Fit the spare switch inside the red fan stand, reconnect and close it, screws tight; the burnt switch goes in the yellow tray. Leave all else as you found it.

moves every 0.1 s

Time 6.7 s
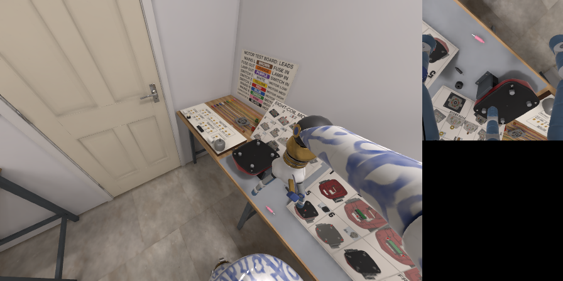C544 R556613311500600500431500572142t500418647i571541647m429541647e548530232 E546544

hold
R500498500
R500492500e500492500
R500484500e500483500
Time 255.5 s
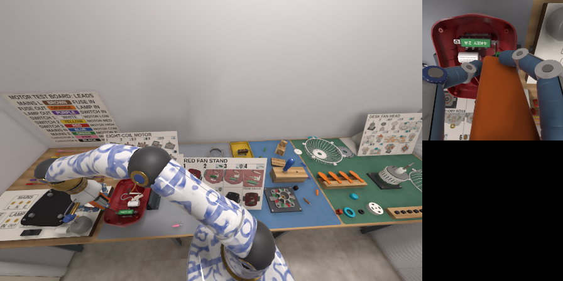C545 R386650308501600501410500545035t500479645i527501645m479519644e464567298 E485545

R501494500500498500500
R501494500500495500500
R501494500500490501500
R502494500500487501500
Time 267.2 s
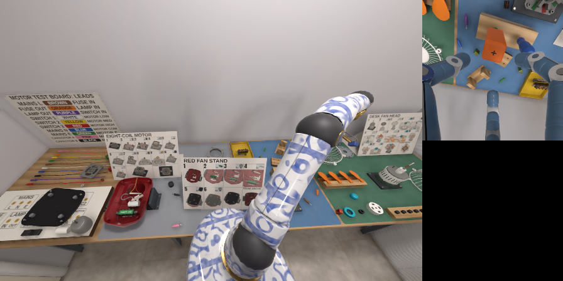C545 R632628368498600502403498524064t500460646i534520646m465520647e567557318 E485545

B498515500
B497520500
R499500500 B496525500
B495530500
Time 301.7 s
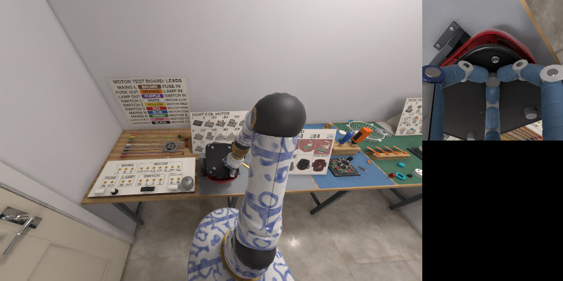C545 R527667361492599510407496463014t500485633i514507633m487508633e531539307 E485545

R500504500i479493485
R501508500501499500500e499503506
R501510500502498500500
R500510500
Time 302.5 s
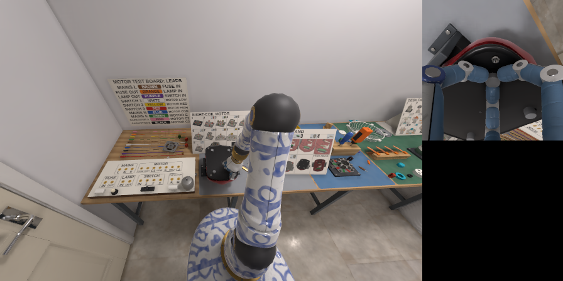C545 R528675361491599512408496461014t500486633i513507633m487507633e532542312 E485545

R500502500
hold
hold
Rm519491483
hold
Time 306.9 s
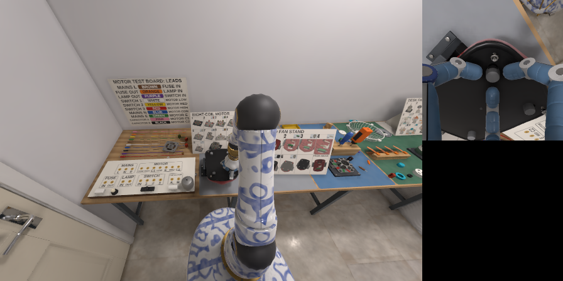C545 R528674361500600500408500461029t500477633i520512633m480511632e524544315 E485545

R500473500499508500500
R500472500500519500500
R500475499500530500500
R500478499499538500500
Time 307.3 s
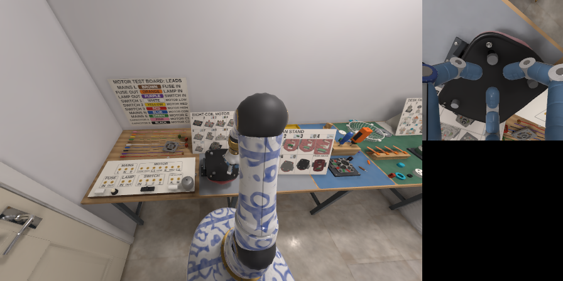C545 R528662361500600501400500494029t500477633i520512633m480511632e523539307 E485545

R500481500499539501500
R500486500500531500500e493496491
R500491500500520500500e493498494
R499496500500510500500
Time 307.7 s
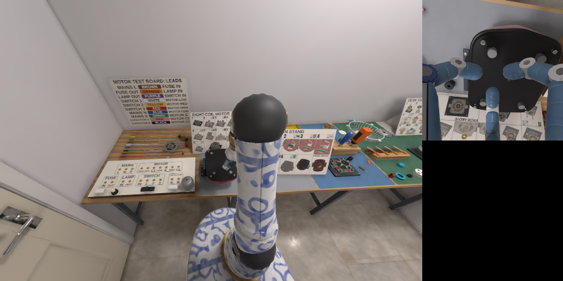C545 R528657361500600501406500534029t500477633i520512633m480511632e520537302 E485545

hold
hold
R500492500
R500482500
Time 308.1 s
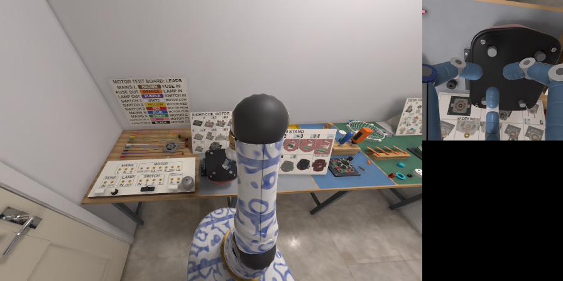C545 R528654361500600500406500535029t500477633i520512633m480511632e520536301 E485545

R501467500
R501455500
R500450499
R500451499
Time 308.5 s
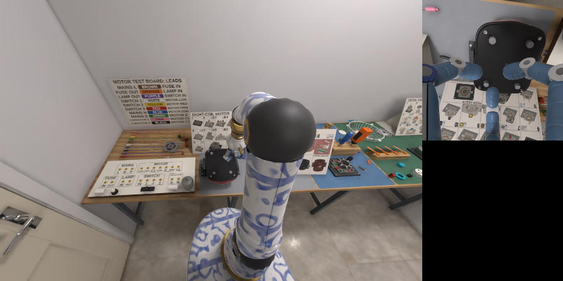C545 R527635361500600501406500535029t500477633i520512633m480511632e523533290 E485545

R500462500
R500476500
R500489500
hold
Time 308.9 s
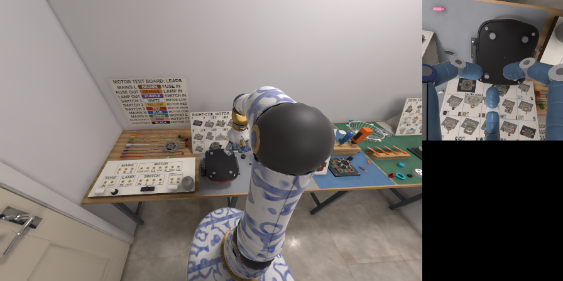C545 R528626361500600501406500535029t500477633i520512633m480511632e525531285 E485545

hold
hold
B500498500
B502493500
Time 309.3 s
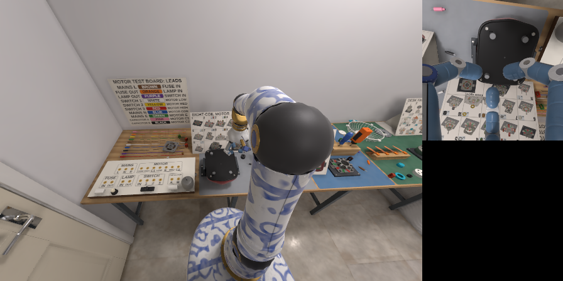C545 R528626361500600500406500535029t500477633i520512633m480511632e525531285 E485545

B504484500
B507475500
B509468500
B511461500
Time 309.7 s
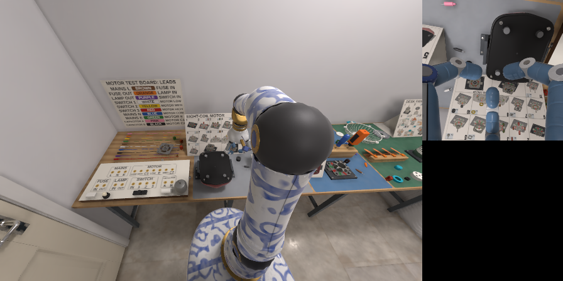C545 R528626361500600500406500535029t500477633i520512633m480511632e524531284 E485545

B512453501
B514447501
B515442500
B517438500
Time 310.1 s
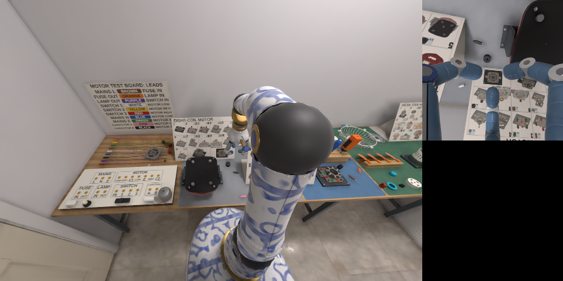C545 R528626361500600500406500535029t500477633i520512633m480511632e523531284 E485545

B518435500
B518433500
B518432501
B518433501
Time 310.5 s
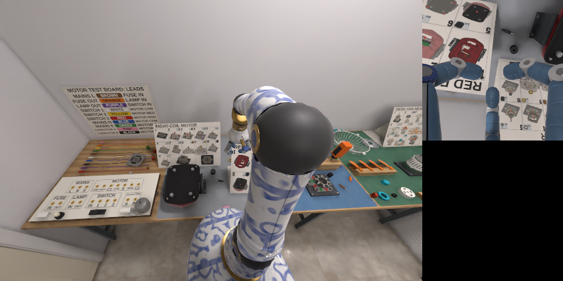C545 R527626361500600500406500535029t500477633i520512633m480511632e522531283 E485545

B517434500
B517436500
B516439501
B515444501
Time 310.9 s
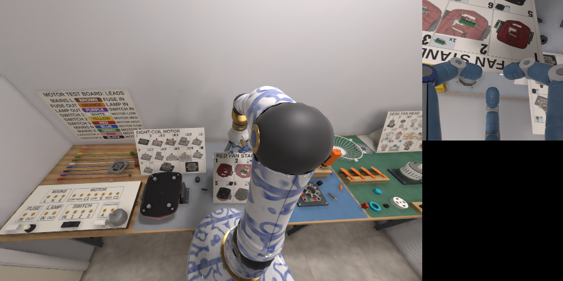C545 R528627361500600500406500535029t500477633i520512633m480511632e522531283 E485545

B513449500
B512456500
B510463500
B508471500
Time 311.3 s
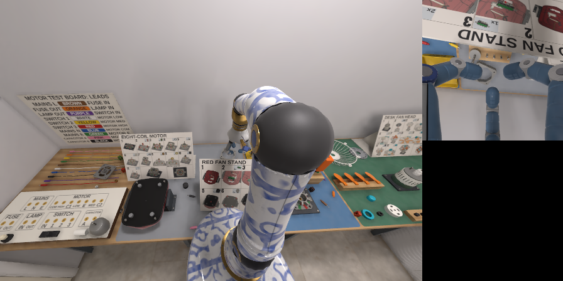C545 R527627361500600500406500535029t500477633i520512633m480511632e523531284 E485545

B505479500
B503487500
hold
hold
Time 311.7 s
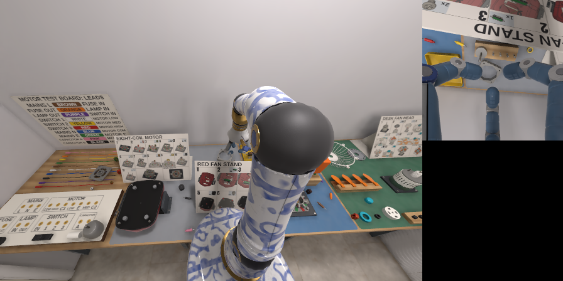C545 R528627361500600500406500535029t500477633i520512633m480511632e525531285 E485545

hold
hold
hold
Rt500496504i503502503m496502504
